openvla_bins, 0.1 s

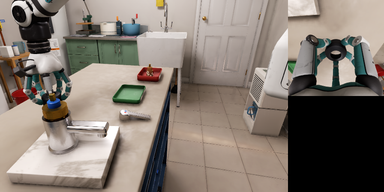R -303 4 610, 1 90 43, -47 -37 80, 52, tips 0 -36 146, 33 -11 146, 20 27 145, -20 27 146, -33 -11 145. Base. Camera 333, -1 -90 -43

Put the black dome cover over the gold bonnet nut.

129 123 125 128 119 124 60 128 128 128 128 128 128 128 128 128 128 128 128 128 128 128 128 128 128
